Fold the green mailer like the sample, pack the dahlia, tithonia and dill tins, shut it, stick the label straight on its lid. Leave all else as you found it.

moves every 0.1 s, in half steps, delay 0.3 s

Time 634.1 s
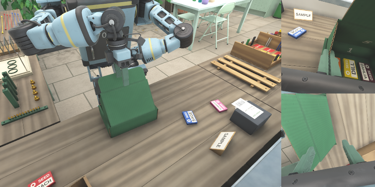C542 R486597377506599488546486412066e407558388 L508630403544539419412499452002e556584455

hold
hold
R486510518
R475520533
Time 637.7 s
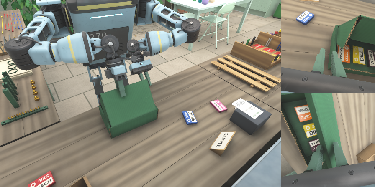C542 R481622384520591463542458420025e395572387 L514632413535568435411501454016e566581464

R491552516454500476500 L614502478517524451500e518470529
R494548515459500478500 L616502478514524447503e512476523
R493530517491500496500 L615504480514524447500e512480523
R490510518528500516507 L614502479516526448500e510484522
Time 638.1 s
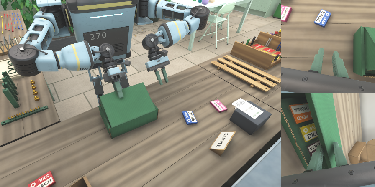C542 R478633389535565433530424443025e393584388 L539630414541577451410526466022e580568481

R491502516548500525500 L612500479516526448500e510484522
R490508518557500529518 L611504480514526447505e507492518
R489508519560500533500 L612504479513526449500e510504526
R489508519560500533513 L612502479513524449503e512518532
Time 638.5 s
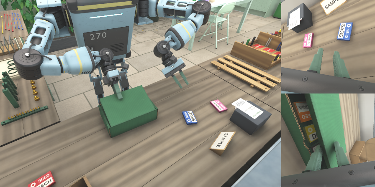C542 R476636393533570437533429438034e393586389 L562630410558565450421559485025e582565485

R490512518560500533500 L611504480513524449500e513530536
R494516515557500529504 L609504480515526450503e512536538
R496522509544500524500 L612502479514526447500e508528532
R498528506530500515500 L605502480513524451500e504528526
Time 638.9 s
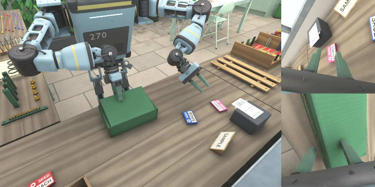C542 R474638397513596475545472415060e393580388 L587631405570545445449586505033e584566490

R499528502514500508500 L562502488508516471500e503522519
R499524502 L519504497e501510507
R497516501
R497508501502500501500
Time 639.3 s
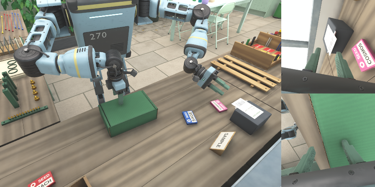C542 R474642398499600504547504412064e397582388 L610631401573526436485596522036e586572497

R497476501
R497444501
R500450500
hold
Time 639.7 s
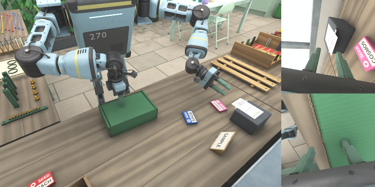C542 R474642398498600504547504412064e398583388 L610632401572525435486597522036e586573498

R500500500
hold
L503502499500500500497
L520514494500498500500
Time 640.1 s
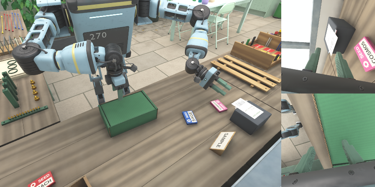C542 R474634398498600504547505412064e398579388 L610631401572525435486597522036e586573498

L537528485500496500500
L543530475500496500500
L541522470500496500495
L532514470
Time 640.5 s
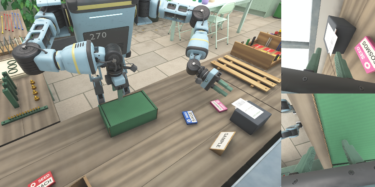C542 R473634398498600504547505412064e398579388 L615635400573525436486597522033e585575496

L523506473
L512502483
hold
hold
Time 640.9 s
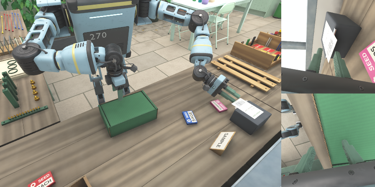C542 R474634398498600504547505412064e398579388 L621638394574525438485597521028e583578491

L500500500500500500472
hold
L500500500
hold
hold
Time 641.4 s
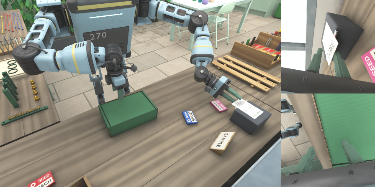C542 R474634398498600504547505412064e398579388 L622638393574525438485597521027e582579489

L497496507
L491488516e508486512
L485476524e512478523
L483462525e513474530
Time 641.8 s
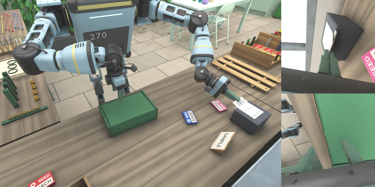C542 R474634398498600504547505412064e398579388 L622638392574525438485597521000e582579489

L483454523
L486452518
L489450515
L493450512
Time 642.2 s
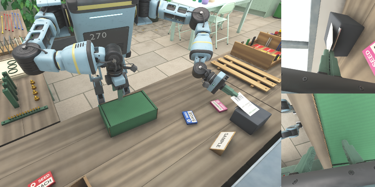C542 R474634398498600504547505412064e398579388 L619633397574525438485597521000e585574494

L497468507
hold
L500500500
hold
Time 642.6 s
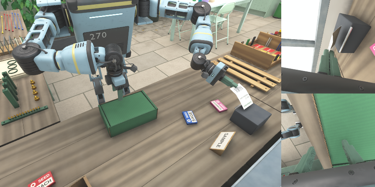C542 R474634398498600504547505412064e398579388 L617622401574525438485597521000e587569500

hold
B499496503
B497489509
B494482515
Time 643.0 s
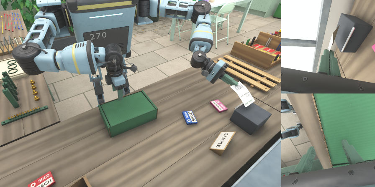C542 R474634398498600504547505412064e398579388 L617621401574525438485597521000e587569501

B492476519
B491471523
B491469525
B491468526
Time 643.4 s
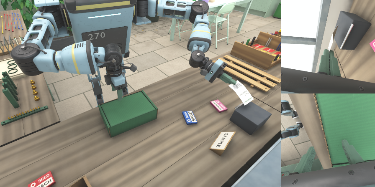C542 R472635398498600504549505413064e396579386 L615621405576525440484596521000e583569504

B491469525
B492472522
B494477518
B495483514
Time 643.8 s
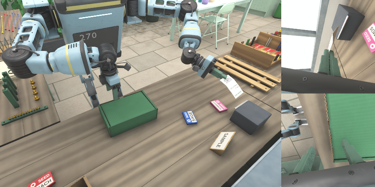C542 R466634399497600504555505417064e392579381 L608621416580525445483597520000e569569513

B497490508
hold
hold
hold
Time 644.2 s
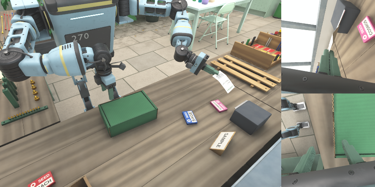C542 R461634399497600504560505420064e388579377 L602620424583525450482597519000e558569519

hold
hold
hold
hold
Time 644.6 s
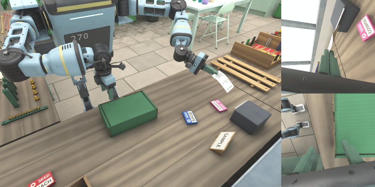C542 R461634399497600504560505420064e388579377 L602621425583525450482597519000e557569519

L449502487500504500500
L397502475500508500500
L376500468500508500500e497506465
L378500467500508500500e494502451
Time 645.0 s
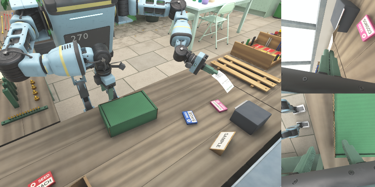C542 R461634399497600504560505420064e388579377 L602621425583525450482597519000e557569519

L380502468500508500500e492506445
L380504468500508500500e488512440
L382504469500508500500e484516435
L382498469498508499500e479514429
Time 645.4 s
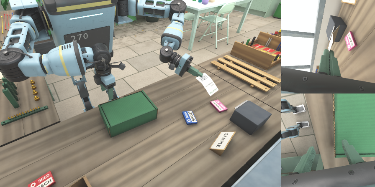C542 R461634399497600504560505420064e388579377 L577621418580525446483597520000e556570512

L379504470501510498500e473520423
L381500467500510500500e465522421
L381502467500508500500e457524418
R502498494501502498482 L383500468498508499500e451522417
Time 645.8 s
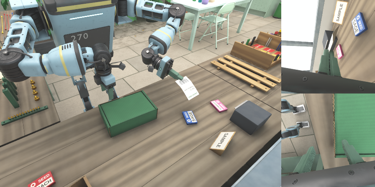C542 R461635399497600504560505420064e388579377 L551621412576525441484597521000e552573498

R514498466506508494500 L380502468500508500500e444524417
R528494435513514491473 L380502468500508500500e436526421
R536492418516516489500 L381498467498510499500e429524426
R536494418515516488479 L380502468500510500500e424524430
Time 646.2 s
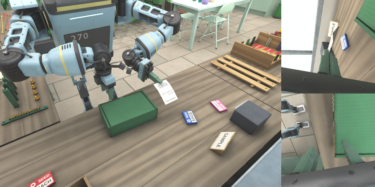C542 R461634399498600504560505420056e388579377 L524621405572525435486597521000e543578480

R535494420515516488500 L380502468500508500500e417524433
R533492426515516488500 L388506471500508500500e418522443
R520496454507510493500 L433526483500506500500
R508498484 L476546497502502501500
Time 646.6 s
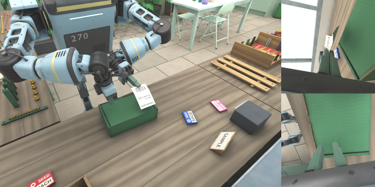C542 R469633380507598516550510414011e388580377 L494622397567525430487597523000e523585460

L500550504511500505500
L498546506521502511500
L498540506525500513500
L498538506526500512500
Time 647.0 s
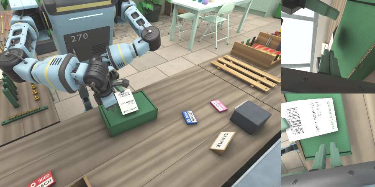C542 R472632372513597521545513412011e390580377 L482627394566526429488596524000e515589456

L499524502516500508500
hold
hold
hold
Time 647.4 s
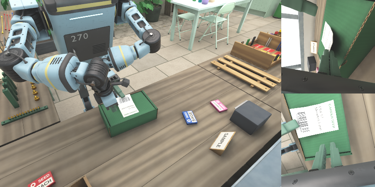C542 R472632372513597520545512412011e390579377 L482637395562543435480589540000e516593458

R534504517
R568512534
R580526542500498500500
R570536535500498500500
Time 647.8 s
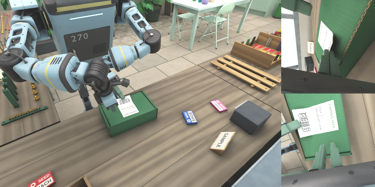C542 R473632372513597520545512411011e393580378 L482638395562546436479588542000e517593458

R541538521
R513534506
R500526500
R500516500 L500500500500500500511
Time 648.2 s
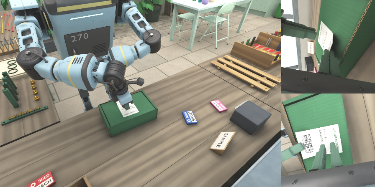C542 R488637380512597521546513412011e405582384 L482638395562546436479588542000e517593458

L500496500
L500494500
hold
L497498505
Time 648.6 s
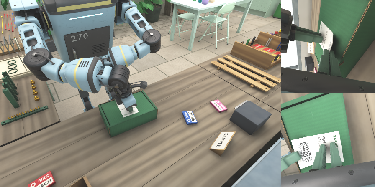C542 R489641380513597520546512412011e407584386 L482638395562545436479588542008e517593458

L486496515e494498494
L473494528500500500519e487500491
L466488535e483500489
L462484537e475466472
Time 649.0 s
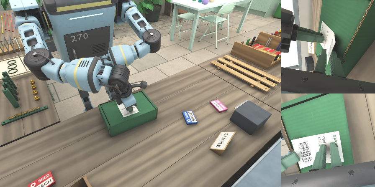C542 R489641380513597520546512412011e407584386 L481637396562545436479588542011e517593458

R500506500 L486482541504500505512e488418466
R500492500 L540476545513502513500e551414506
R496482507497500498500e486486489 L583476548520504520513e604436557
R489484524485500493500 L592476549520504525500e617450584
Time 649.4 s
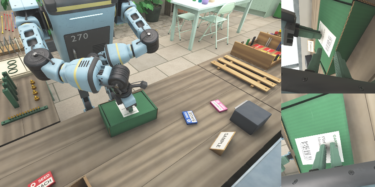C542 R489641380513597520546512412011e407584386 L474635403561546435479588542030e513590455

R482498536479500489500 L587474549520504525512
R483522527487500491500 L586476548523506524500
R494530510 L588472547522506526513
R501522503 L593474548522504526500
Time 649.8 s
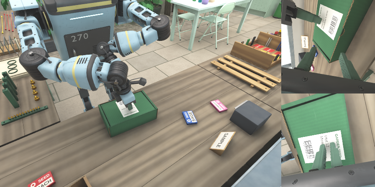C542 R489639383515598515546507412011e403582383 L487629413552560439469580552055e530574463

R502510501 L583478544518504524500
R502494501 L549486524510502514500e525476576
R497480508 L516496505
R486480529 L501500498
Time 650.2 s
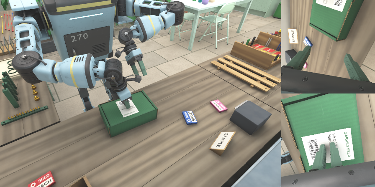C542 R486642386519598509546499411011e399585382 L509623425535579450457561567080e553564499

R475496546
R480520535
R494534513
R500526500
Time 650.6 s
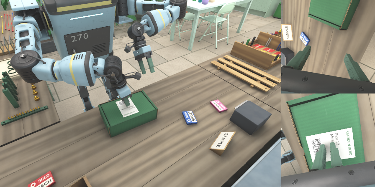C542 R485639389519598509546500411011e397584381 L513622427531582452455557569080e554562502

R500510500
R500486500e502486497
R501466498e502476494
R501468498
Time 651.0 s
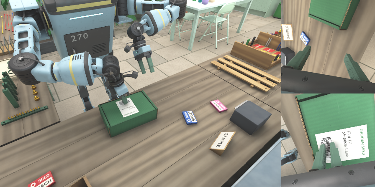C542 R482642394519598509546499411011e395586381 L513621427531582452455557569080e554562501

hold
hold
hold
hold
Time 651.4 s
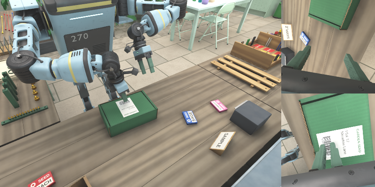C542 R482638394518598509546500411011e396583380 L513622427531582452455557569080e554562501

R492498497500500500518
R453484484
R411468472499500502531
R390460465
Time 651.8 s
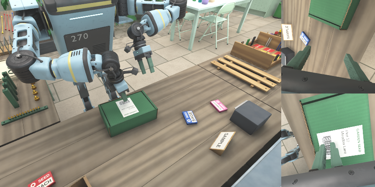C542 R482637394519598510546500411011e396583380 L513622427531582452455557569080e554562501

R388462467501500503520e393474479
R388462467500498504500
R391462466500498504520
R390462465
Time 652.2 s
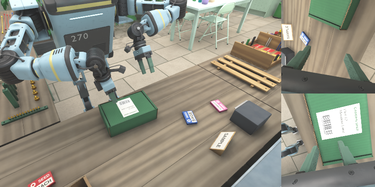C542 R463630387518598509546499411053e374579374 L513622427531582452455557569080e554562501

R395464468501500503500
R435478482
R480492494
hold
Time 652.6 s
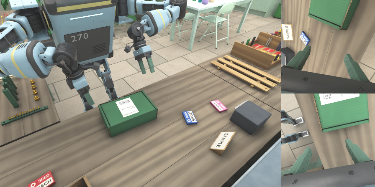C542 R442623381516598508547500412080e356575374 L513622427531582452455557569080e554562501

hold
hold
hold
hold
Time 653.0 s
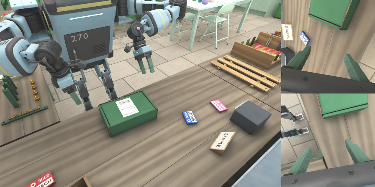C542 R434620379516598508547500412080e348574375 L513622427531582452455557569080e554562501

hold
hold
hold
hold
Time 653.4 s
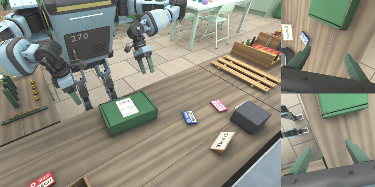C542 R434620379515598508547500412080e349574375 L513622427531582452455557569080e554562501

hold
hold
hold
hold
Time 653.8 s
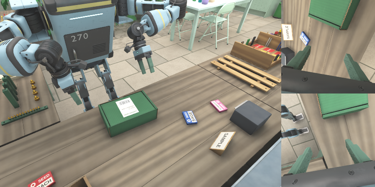C542 R434620379515598508547500412080e349574375 L513622427531582452455557569080e554562501

hold
hold
hold
hold
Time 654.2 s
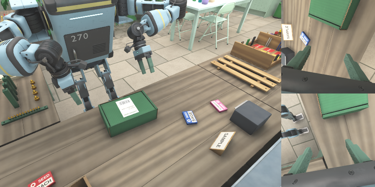C542 R434620379515598508547500412080e349574375 L513622427531582452455557569080e554562501

done
